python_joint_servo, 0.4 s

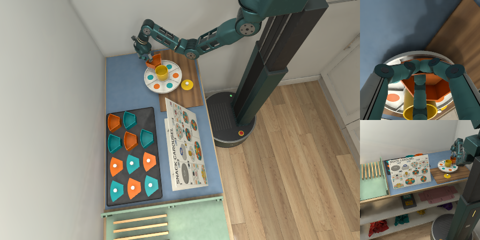R joints 23 40 82 15 -91 158, 577 -185 103, -10 0 -99, -99 -7 10, 0, tips 0 -7 151, 6 3 150, -10 5 152. Torso joints 694. Base. Camera 434 668 1117, 1 -37 -93, -99 14 -6
arm.servo_j([0.398, 0.703, 1.426, 0.258, -1.582, 2.751])
arm.gripper.move(0.000)
arm.move_thumb(0.000, -0.007, 0.151)
arm.move_index(0.006, 0.003, 0.150)
arm.move_middle(-0.010, 0.005, 0.152)
torso.move(0.694)
base.move(0.000, 0.000, 0.000)

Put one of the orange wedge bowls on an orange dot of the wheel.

arm.servo_j([0.393, 0.685, 1.437, 0.250, -1.562, 2.751])
arm.gripper.move(0.005)
arm.move_thumb(0.000, 0.007, 0.143)
arm.move_index(-0.010, -0.006, 0.139)
arm.move_middle(0.012, -0.007, 0.139)
